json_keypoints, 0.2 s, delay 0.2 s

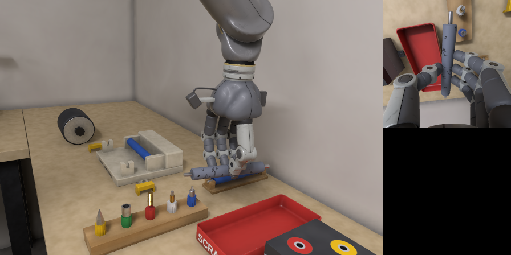R 339 -535 936, 0 0 -100, 92 40 0, 16, tips 0 -19 175, 30 20 178, 0 19 178, -30 19 178. Base. Camera -195 -474 1175, 95 4 -30, 6 -100 5
{"arm": {"points": [339.4, -535.2, 1055.8, 323.1, -542.1, 935.8, 355.7, -528.1, 935.8], "thumb": [0.0, -19.4, 175.2], "index": [30.3, 19.6, 178.1], "middle": [0.0, 19.4, 178.4], "ring": [-30.3, 19.0, 178.3]}, "base": [0.0, 0.0, 0.000]}

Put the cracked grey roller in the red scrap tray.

{"arm": {"points": [295.8, -598.9, 1029.3, 287.5, -605.0, 909.3, 304.3, -593.1, 909.3], "thumb": [0.0, 10.4, 159.6], "index": [30.3, 1.8, 170.5], "middle": [0.0, 0.7, 170.6], "ring": [-30.3, -0.4, 170.9]}, "base": [-0.3, 0.0, 0.000]}
